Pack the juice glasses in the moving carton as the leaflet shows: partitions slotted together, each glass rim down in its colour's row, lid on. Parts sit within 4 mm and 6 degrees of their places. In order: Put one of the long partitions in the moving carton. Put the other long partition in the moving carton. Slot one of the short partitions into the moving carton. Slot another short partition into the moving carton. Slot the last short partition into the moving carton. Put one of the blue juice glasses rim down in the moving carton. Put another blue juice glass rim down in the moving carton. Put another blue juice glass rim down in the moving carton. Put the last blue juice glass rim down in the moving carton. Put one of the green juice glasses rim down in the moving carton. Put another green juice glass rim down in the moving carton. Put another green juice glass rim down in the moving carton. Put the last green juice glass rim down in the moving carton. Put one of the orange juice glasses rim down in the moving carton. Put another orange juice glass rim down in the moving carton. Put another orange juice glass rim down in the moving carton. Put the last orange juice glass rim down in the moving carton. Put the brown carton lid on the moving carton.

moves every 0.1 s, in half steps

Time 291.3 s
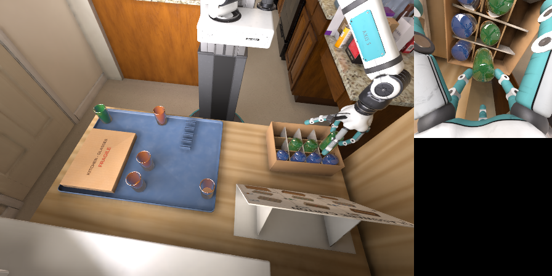C556 R625651355500600500571500571158t500382627i611464629m519526653r431595629l472491653e569533421

R501512503
R498508503
R498500503
hold
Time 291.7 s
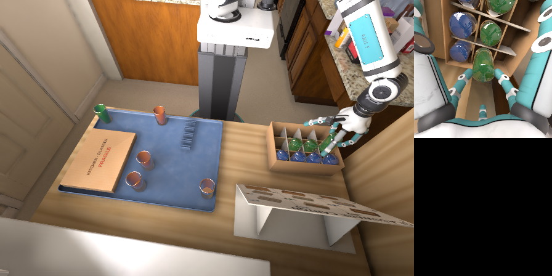C556 R625653355500600500571500571158t500382627i611464629m519526653r431595629l472491653e569535421

hold
hold
R499514502500502500500
R499532502
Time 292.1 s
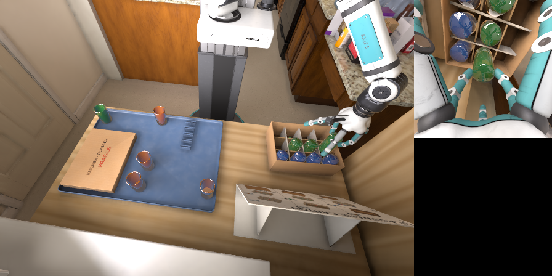C556 R625654355500600500571500570158t500382627i611464629m519526653r431595629l472491653e570536420

R498542503
R499542502
R498540503
R498532503
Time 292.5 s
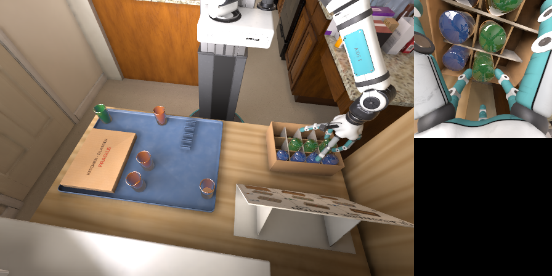C556 R625664355500600500571500570158t500382627i611464629m519526653r431595629l472491653e571542418

R498522503
R497514501
R497506501
R499500502
